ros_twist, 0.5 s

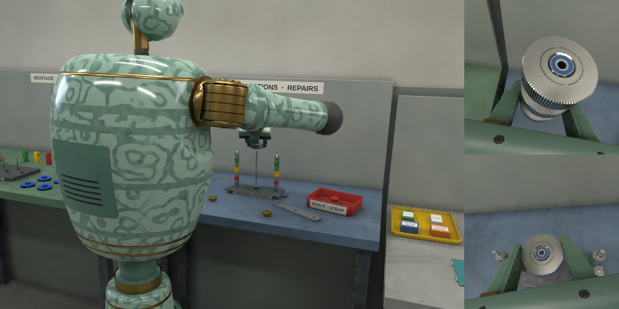R 576 -65 1045, 71 27 -65, 35 -94 0, 49. L 583 313 1055, 77 5 -64, 6 -100 0, 49. Base. Camera -737 -712 1372, 84 48 -25, 50 -87 1

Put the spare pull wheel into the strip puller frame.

right_twist: {linear: {x: 0.016, y: 0.006, z: -0.011}, angular: {x: 0.00, y: 0.00, z: 0.00}}
right_gripper: {position: 0.040}
left_twist: {linear: {x: 0.000, y: 0.000, z: 0.000}, angular: {x: 0.00, y: 0.00, z: 0.00}}
left_gripper: {position: 0.040}
cmd_vel: {linear: {x: 0.000, y: 0.000}, angular: {z: 0.000}}
